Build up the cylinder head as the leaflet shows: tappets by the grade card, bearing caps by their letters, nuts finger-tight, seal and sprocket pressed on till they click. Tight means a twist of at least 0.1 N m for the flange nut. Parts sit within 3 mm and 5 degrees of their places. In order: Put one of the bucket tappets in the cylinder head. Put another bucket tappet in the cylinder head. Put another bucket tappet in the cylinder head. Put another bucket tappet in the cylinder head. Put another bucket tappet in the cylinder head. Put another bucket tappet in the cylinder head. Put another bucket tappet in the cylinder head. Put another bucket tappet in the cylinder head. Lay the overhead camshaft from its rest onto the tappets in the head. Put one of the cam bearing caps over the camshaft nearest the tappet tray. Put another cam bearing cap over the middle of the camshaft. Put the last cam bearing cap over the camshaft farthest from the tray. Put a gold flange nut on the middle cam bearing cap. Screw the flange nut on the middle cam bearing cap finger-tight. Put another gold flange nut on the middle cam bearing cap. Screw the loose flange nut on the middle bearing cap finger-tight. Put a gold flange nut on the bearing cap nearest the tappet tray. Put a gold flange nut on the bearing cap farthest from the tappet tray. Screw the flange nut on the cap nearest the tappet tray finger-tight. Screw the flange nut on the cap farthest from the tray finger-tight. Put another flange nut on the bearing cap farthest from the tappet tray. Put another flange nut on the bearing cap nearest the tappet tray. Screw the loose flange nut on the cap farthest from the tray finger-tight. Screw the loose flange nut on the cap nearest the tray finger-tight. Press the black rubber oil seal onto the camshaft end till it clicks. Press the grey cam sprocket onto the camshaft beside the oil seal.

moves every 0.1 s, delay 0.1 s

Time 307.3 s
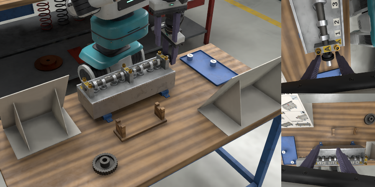C538 R524662534500600500408500461058e453619528 L533716589499598520446483583052e564611633

R492511488e488498498 L500485497
R485519478500501500500e480506493 L500471497499501500500
R478527469e474516488 L500460497498505501500
R473534463500501500500e470520487 L500457497494517502500
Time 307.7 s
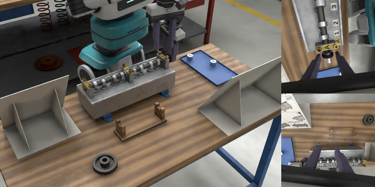C538 R520667529500600500408500461048e448620527 L533709589499598519447483583052e564609635

R472537460500501500500 L500460498490528503500
R471537460500501500500 L501466500489529503500
R471537459500501500500 L501473500491524502500
R471537459 L500482500494516500500
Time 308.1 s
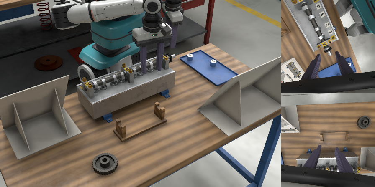C538 R508683512500600500407500462048e435629522 L533692588500600506478494597052e568603646

R471537459500501500500 L499489500497510500500
R471537459 L500495500499505500500
R471537459499501500500
R471537459499502500500
